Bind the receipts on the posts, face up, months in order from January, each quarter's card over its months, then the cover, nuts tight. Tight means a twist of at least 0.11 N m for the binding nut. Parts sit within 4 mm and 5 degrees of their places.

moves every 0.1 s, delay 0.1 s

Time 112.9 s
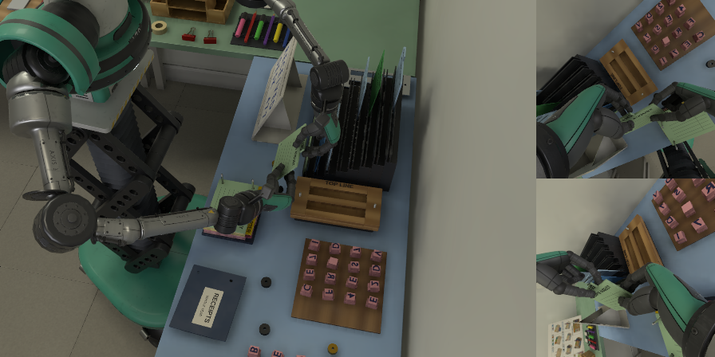C552 R513758456519506598575564481000t515539624i524553625m506554625r490541557l479540552e413706387 L523747467437577511424436513015t514468625i524438626m507438626r490459560l479461555e495685541

Rr500501499l500501499 Lt501500500r500502503l500500502
L501498500r500502503
L507491499r500501503l500500502
R498500500 L513483499499500499500
R492504498501501503500 L513485504498500493500r500499501l500500502
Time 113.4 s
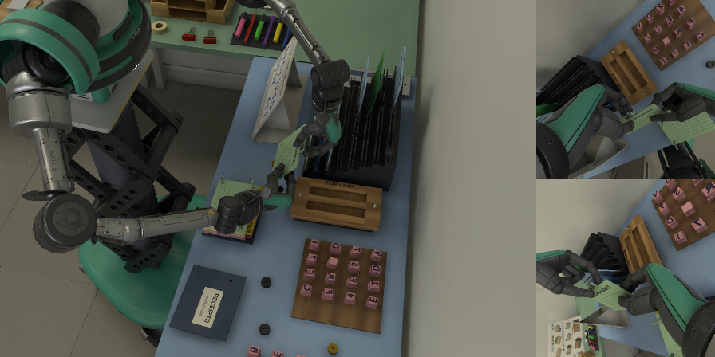C552 R513758456519506598575564481000t515539624i524553625m506554625r490542556l478541551e412706387 L525745467437577511424436513015t515468625i524438626m507438626r490461564l478461558e495683539

R485508496501501507500 L510493511498500487500r500499501
R479508494501501511500 L504501516497501483500r500499501e507494536
R476504491501501514500 L500505517497501482500r500500501
R475501488501502517500 L498507517497501482500
